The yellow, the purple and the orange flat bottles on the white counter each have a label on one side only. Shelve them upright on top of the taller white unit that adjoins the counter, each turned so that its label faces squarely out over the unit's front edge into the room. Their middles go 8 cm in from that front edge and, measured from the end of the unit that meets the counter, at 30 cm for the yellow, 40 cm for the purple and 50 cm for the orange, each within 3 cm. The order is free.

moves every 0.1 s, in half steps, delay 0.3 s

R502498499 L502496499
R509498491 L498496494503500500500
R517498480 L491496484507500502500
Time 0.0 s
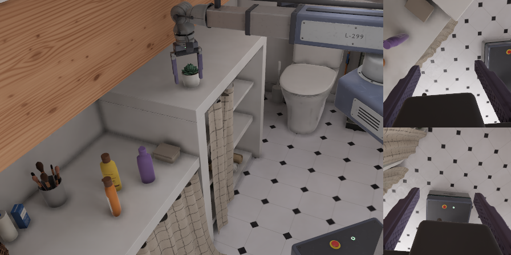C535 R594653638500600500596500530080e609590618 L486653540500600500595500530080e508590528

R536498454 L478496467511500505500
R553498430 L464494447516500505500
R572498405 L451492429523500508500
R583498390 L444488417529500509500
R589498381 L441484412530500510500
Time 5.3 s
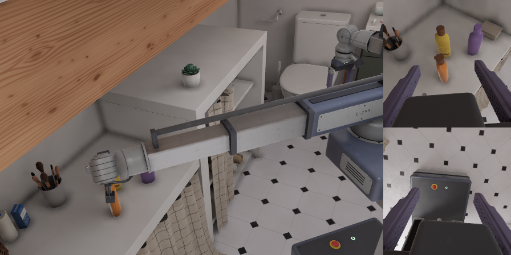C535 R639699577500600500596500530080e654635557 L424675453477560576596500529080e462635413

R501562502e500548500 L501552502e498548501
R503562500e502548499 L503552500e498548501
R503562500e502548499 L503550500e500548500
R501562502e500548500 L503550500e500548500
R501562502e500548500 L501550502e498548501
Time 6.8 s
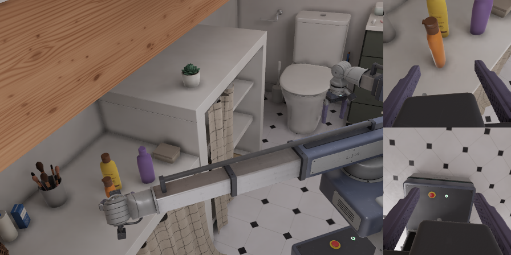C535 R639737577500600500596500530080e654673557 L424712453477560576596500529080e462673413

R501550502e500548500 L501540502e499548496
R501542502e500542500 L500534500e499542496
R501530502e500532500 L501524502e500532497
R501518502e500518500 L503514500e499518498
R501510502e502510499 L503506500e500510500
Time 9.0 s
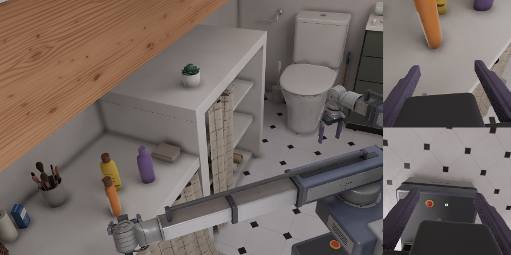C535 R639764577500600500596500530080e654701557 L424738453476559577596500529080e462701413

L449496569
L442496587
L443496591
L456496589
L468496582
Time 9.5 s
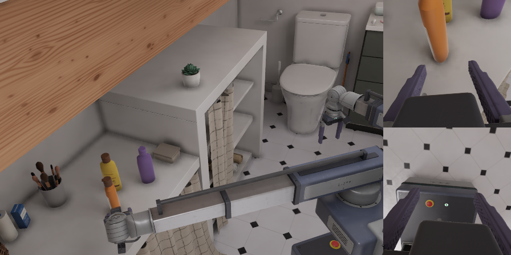C535 R639764577500600500596500529080e654701557 L417739462477559578596500528062e455701420

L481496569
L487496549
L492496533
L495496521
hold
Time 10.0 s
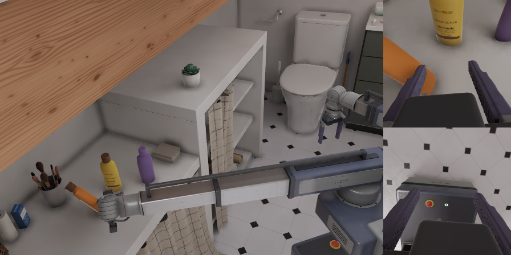C535 R639764577500600500596500530080e654701557 L406739483477559578596500528062e446701438

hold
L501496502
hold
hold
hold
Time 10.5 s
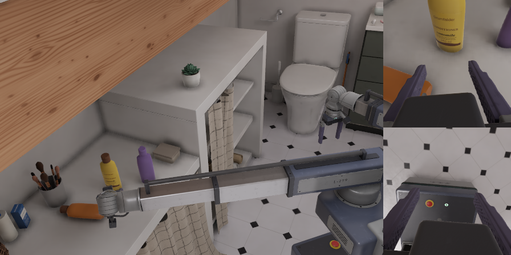C535 R639764577500600500596500529080e654701557 L405739487477559578596500528062e444701442

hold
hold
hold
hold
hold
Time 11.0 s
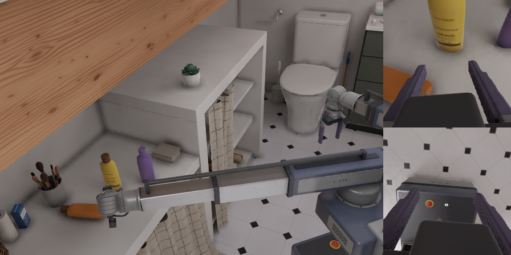C535 R639764577500600500596500529080e654701557 L405739487477559578596500528062e444701442

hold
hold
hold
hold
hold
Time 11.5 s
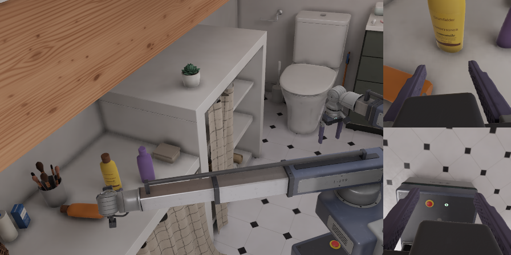C535 R639764577500600500596500530080e654701557 L405739487477559578596500528062e444701442

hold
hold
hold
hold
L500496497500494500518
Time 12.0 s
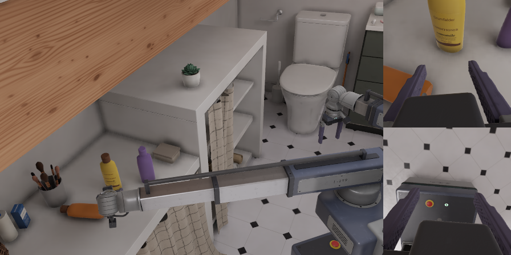C535 R639764577500600500596500530080e654701557 L405739487477559578596500528062e444701442

L498494494501484502500
L495494489501470502500
L493494483500456500500
L491498477499444498500
L492502471499436498500
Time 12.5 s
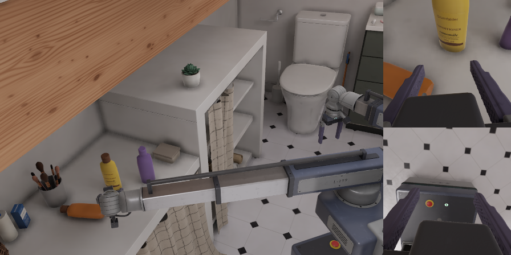C535 R639764577500600500596500530080e654701557 L405738486472558576594500535072e446701442

L495506469495432496500
L496512468492432493500
L498522474492434489500
L499528478491436484500
L500532490490442480500
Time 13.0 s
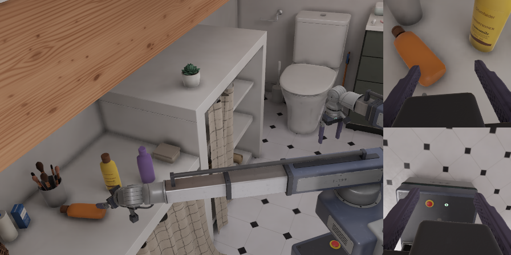C535 R639764577500600500596500529080e654701557 L402740480440561552565500576080e464701448

L499534498492450479500
L496528505493464480500
L498520507497478485500
L501508504499488491500
hold
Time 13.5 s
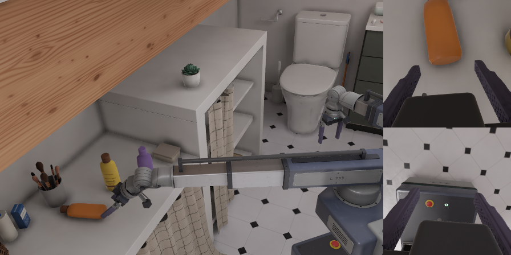C535 R639764577500600500596500530080e654701557 L402747477433573515522500598080e469701465

L503498500
hold
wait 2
L486500501500500497500
L468504501498500494500
L448512503497500490500
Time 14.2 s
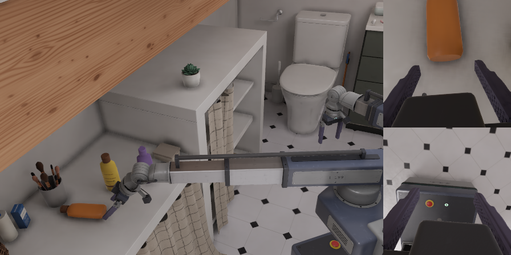C535 R639764577500600500596500529080e654701557 L401750477437577509514500599080e466701470

L434516508498500487500
L428516510498500484500
L431516511498500484500
L445512510498500487500
L459506508499500491500
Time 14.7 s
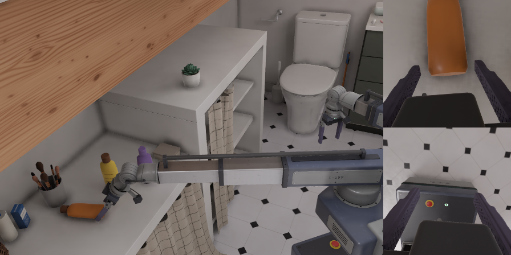C535 R639764577500600500596500530080e654701557 L392752478442581508514500599080e454701472

L474502504498500494500
L482500503
hold
hold
hold
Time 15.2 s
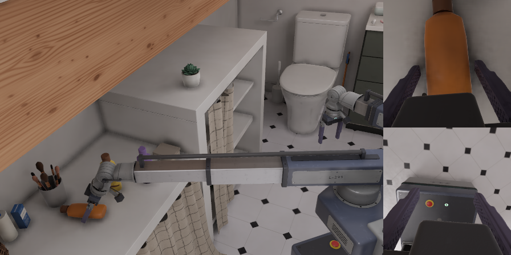C535 R639764577500600500596500530080e654701557 L379756480450586507514500599080e436701474

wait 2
L500496500500500500460
L500496500500500500460
L500496500500500500460
hold
L501496502500500500460
L503496500500500500460
